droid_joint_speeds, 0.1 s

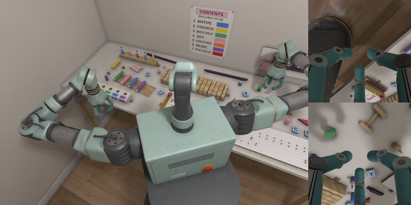R joints 75 92 -80 93 -122 103 -1, 338 -608 130, -1 1 -100, -86 51 1, 29, tips 0 -23 146, 20 11 146, -19 11 147. L joints 83 64 -68 129 -130 131 48, 369 301 215, 0 0 -100, 85 52 0, 29, tips 0 23 147, 19 -11 147, -20 -11 147. Torso joints 365. Base. Camera -301 105 996, 64 -6 -77, -22 -97 -10

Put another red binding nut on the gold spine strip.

[-0.11, -0.01, 0.06, -0.78, 0.10, -0.05, -1.46, 0.79, 0.000, 0.000, 0.000, 0.000, 0.000, 0.000, 0.000, 0.000, 0.000, 0.00, 0.00, 0.00, 0.00, 0.00, 0.00, 0.00, 0.79, 0.000, 0.000, 0.000, 0.000, 0.000, 0.000, 0.000, 0.000, 0.000, 0.000, 0.000, 0.000, 0.00]
